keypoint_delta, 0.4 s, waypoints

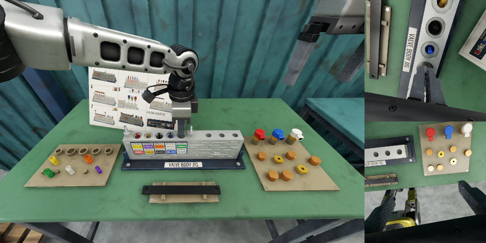R 263 107 263, 0 100 0, 99 0 14, 110. L -3 307 325, 0 100 0, -1 0 100, 5. Base. Head -8 40. Camera 440, 0 64 77, 100 0 0

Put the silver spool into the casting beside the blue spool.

R500500500 L499509499502499497502500507 B499500500
